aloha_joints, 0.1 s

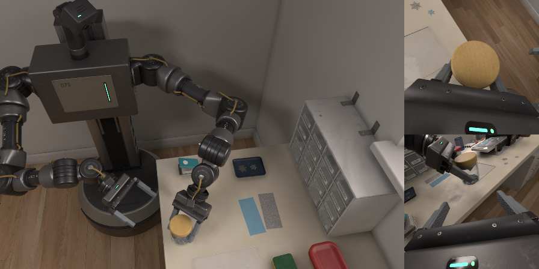R joints 67 4 -65 96 -37 -43 -98, 596 177 101, 58 73 -37, 78 -62 0, 110. L joints 86 48 -70 84 -65 1 -98, 690 293 88, 50 -45 -74, -67 -74 0, 69. Torso joints 601. Camera 1135 279 1084, -64 11 -76, 16 99 1
[1.499, 0.836, -1.222, 1.460, -1.131, 0.012, -1.708, 0.63, 1.169, 0.078, -1.136, 1.682, -0.638, -0.756, -1.712, 1.00, 0.601]

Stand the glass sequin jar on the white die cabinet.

[1.501, 0.837, -1.220, 1.464, -1.133, 0.012, -1.705, 0.54, 1.171, 0.079, -1.134, 1.686, -0.643, -0.758, -1.707, 1.00, 0.601]
